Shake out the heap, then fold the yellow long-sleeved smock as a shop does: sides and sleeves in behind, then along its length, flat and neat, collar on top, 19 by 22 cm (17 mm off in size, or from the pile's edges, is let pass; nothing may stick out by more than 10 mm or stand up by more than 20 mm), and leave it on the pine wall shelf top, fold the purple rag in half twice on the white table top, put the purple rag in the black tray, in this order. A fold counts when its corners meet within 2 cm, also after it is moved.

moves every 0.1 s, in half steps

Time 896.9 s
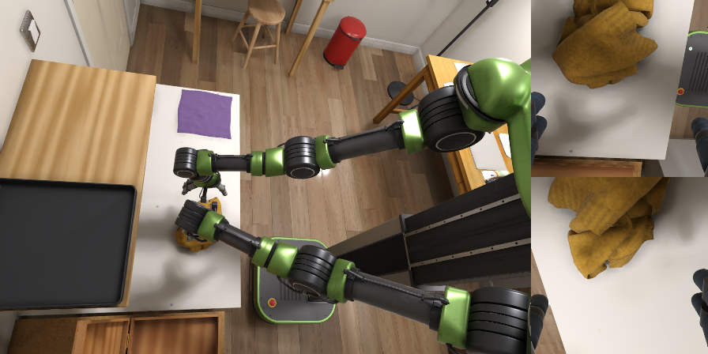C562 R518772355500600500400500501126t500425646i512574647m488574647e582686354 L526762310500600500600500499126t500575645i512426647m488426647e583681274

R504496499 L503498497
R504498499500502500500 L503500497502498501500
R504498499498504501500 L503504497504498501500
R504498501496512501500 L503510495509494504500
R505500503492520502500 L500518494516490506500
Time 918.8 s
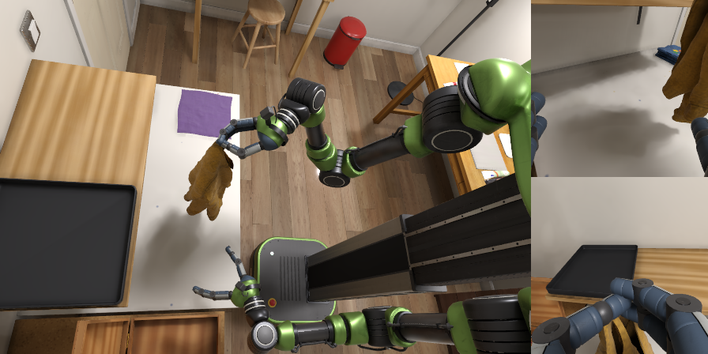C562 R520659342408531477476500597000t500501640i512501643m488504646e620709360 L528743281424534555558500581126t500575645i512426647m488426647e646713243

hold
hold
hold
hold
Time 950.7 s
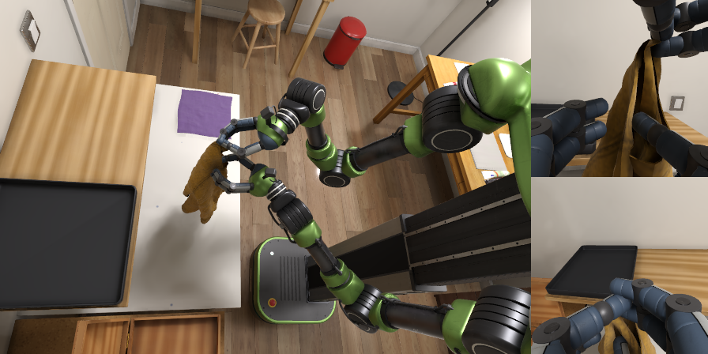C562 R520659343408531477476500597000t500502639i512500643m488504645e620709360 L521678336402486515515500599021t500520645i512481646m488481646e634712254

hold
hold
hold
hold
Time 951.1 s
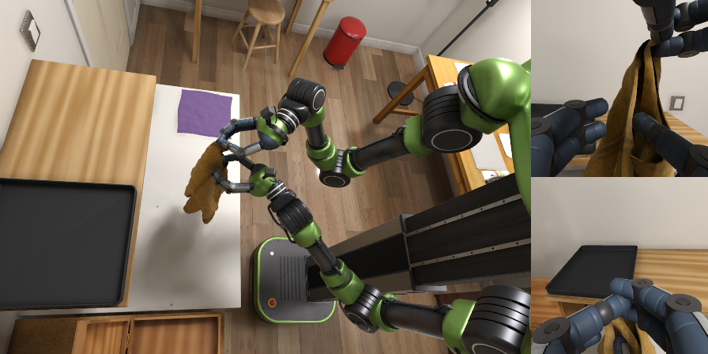C562 R520659343408531477476500597000t500502639i512500643m488504645e620709360 L521678336402486515515500599021t500520645i512481646m488481646e634712254

hold
hold
hold
hold
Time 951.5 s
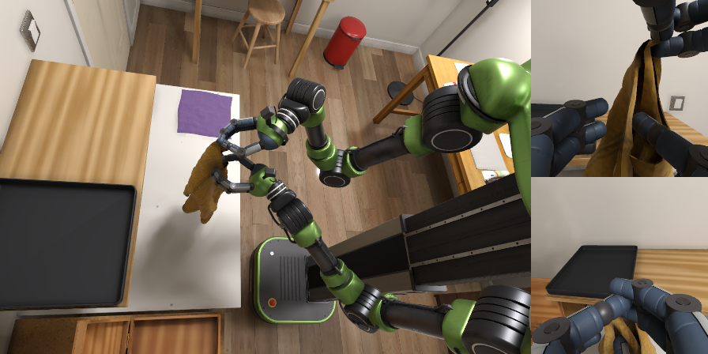C562 R520659343408531477476500597000t500502639i512500643m488504645e620709360 L521678336402486515515500599021t500520645i512481646m488481646e634712254

hold
hold
hold
hold
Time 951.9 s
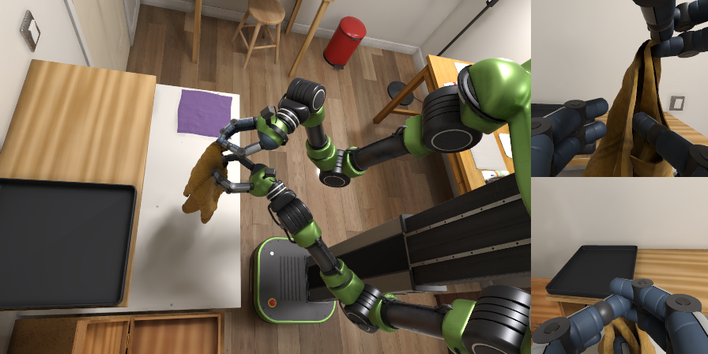C562 R520659343408531477476500597000t500502639i512500643m488504645e620709360 L521678336402486515515500599021t500520645i512481646m488481646e634712254

hold
hold
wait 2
Lt500497500i500501500m500501500
Lt500495500i500504500m500504500
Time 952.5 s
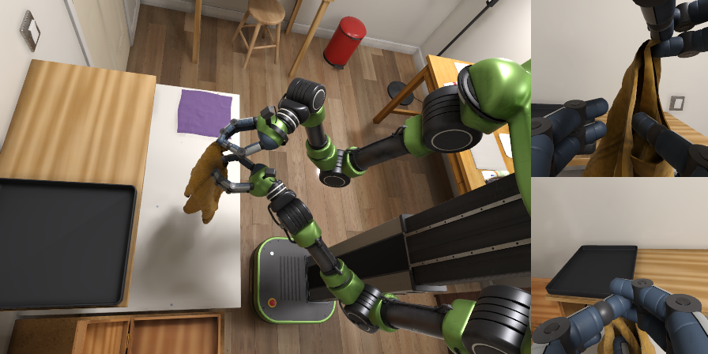C562 R520659343408531477476500597000t500502639i512500643m488504645e620709360 L521678336402486515515500599020t500518646i512482646m488482646e634712254

Lt500495500
Lt500495500i500504500m500504500
Lt500495500i500504500m500504500
Lt500495500i500504500m500504500
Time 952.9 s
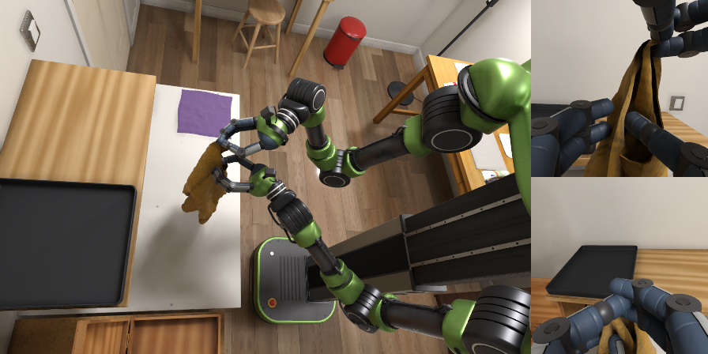C562 R520659343408531477476500597000t500502639i512500643m488504645e620709360 L521678336402486515515500599009t500512646i512487646m488487646e634712254

Lt500495500i500504500m500504500
Lt500495500i500504500m500504500
Lt500495500i500504500m500504500
Lt500495500i500504500m500504500
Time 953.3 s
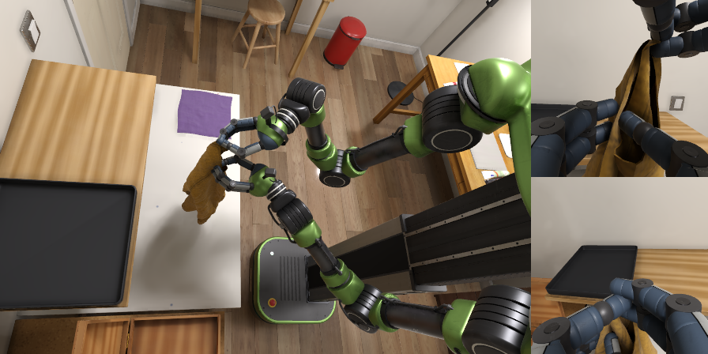C562 R520659343408531477476500597000t500502639i512500643m488504645e620709360 L521678336402486515515500599000t500507646i512491646m488491646e634712254

Lt500495500i500504500m500504500
Lt500494499i500505500m500505500
Lt500497499i500506500m500506500
Li500507499m500507499
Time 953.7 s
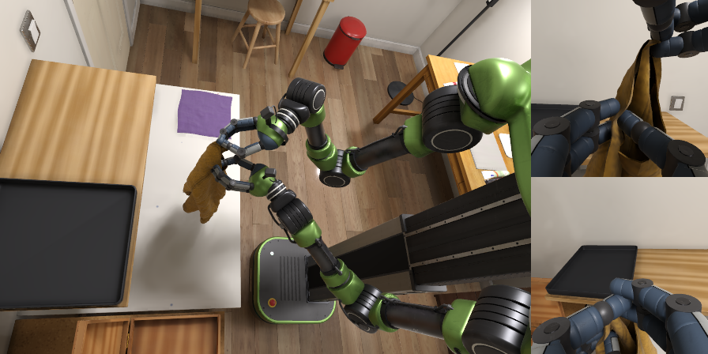C562 R520659343408531477476500597000t500502639i512500643m488504645e620709360 L521678336402486515515500599000t500507647i512492648m488493648e634712254

Li500508499m500508499
Lt500486494i500510496m500509496
Lt500475486i500518490m500517490
Lt500465478i500525485m500525485
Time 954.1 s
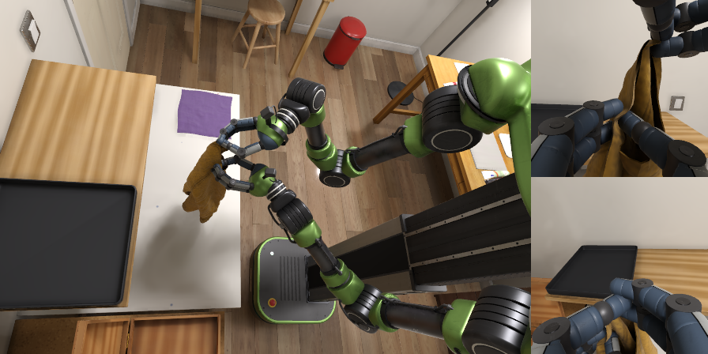C562 R520659343408531477476500597000t500502639i512500643m488504645e620709360 L521678336402486515515500599000t500506647i512495648m488494648e634712254

Lt500466477i500525485m500526485
Lt500467478
L502498499
L502500501
